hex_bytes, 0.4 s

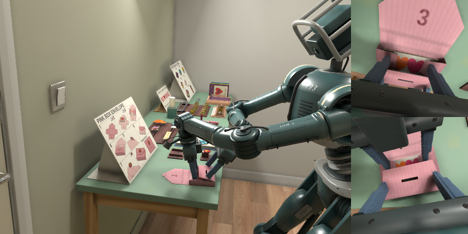R 155 554 1159, -57 82 4, 8 0 100, 92. L 99 568 1163, 25 97 -2, 7 0 100, 75. Base. Camera 597, 1 29 96, 100 -4 0

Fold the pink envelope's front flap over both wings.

7BB7FB86C80080080029E7FA7FB6847F4881836AB2800800800
